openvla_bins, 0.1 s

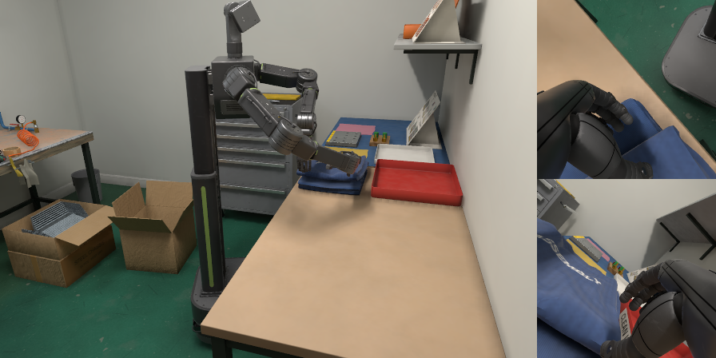R 345 -42 1675, 19 56 81, 25 -82 51, 43, tips 12 12 105, 18 67 106, 3 68 106, -11 68 102, -24 69 92. L 154 -64 1751, 20 56 81, 24 -82 51, 44, tips 12 -11 104, 17 -67 105, 3 -68 105, -11 -68 102, -23 -70 92. Base. Camera 1496, -2 -93 -37

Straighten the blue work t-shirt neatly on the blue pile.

128 131 132 131 128 128 138 128 128 128 128 128 128 128 128 128 128 128 128 128 128 128 128 131 131 130 129 126 139 128 128 128 128 128 128 128 128 128 128 128 128 128 128 128 128 128 128
